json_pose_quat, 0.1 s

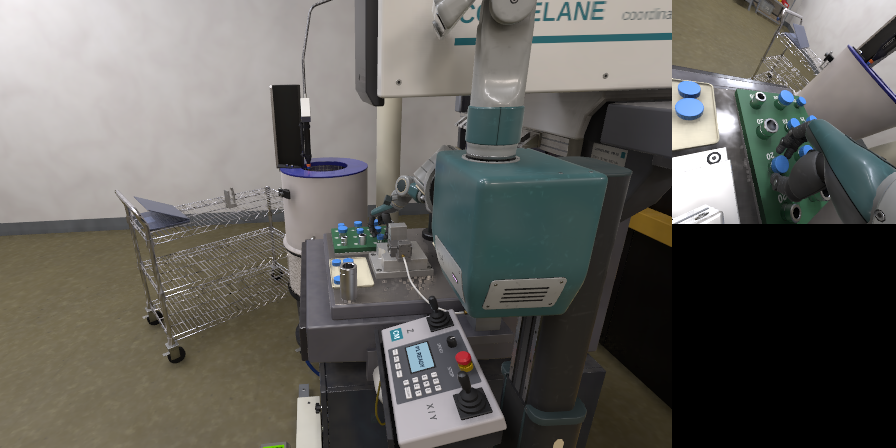R 101 -747 61, 0 0 -100, 73 -68 -1, 28, tips 15 25 124, 24 69 125, 7 69 125, -10 41 60, -22 41 54. Base. Camera 293 559 610, -2 -93 -36, -100 3 -3
{"arm": {"position": [0.101, -0.747, 0.061], "rotation": [0.002, -0.916, -0.400, 0.001], "gripper": 0.028, "thumb": [0.015, 0.025, 0.124], "index": [0.024, 0.069, 0.125], "middle": [0.007, 0.069, 0.125], "ring": [-0.010, 0.041, 0.060], "little": [-0.022, 0.041, 0.054]}, "base": [0.000, 0.000, 0.000]}

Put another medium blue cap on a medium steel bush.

{"arm": {"position": [0.104, -0.746, 0.075], "gripper": 0.030, "middle": [0.007, 0.070, 0.125], "ring": [-0.010, 0.039, 0.064], "little": [-0.021, 0.039, 0.059]}}
